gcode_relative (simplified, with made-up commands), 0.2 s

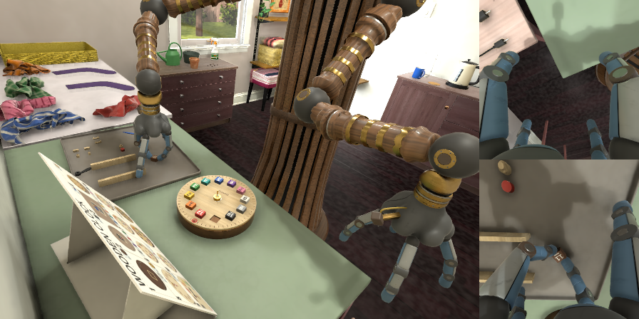R 567 -376 26, 0 0 -100, -38 92 0, 19, tips 0 -19 178, 131 0 170, 1 19 178, -131 0 169. L 629 438 107, 0 0 -100, 0 -100 0, 195, tips 0 110 179, 110 0 179, 0 -110 179, -110 0 179. Base. Camera 1187 284 603, -76 -37 -54, -50 86 10

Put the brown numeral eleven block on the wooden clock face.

T1 G91 G1 X0.0 Y-0.4 Z3.8 A0.0 B0.0 C0.0 S4.1
T1 M100 (index) -0.2 0.0 0.2
T1 M100 (ring) 4.9 0.0 3.6
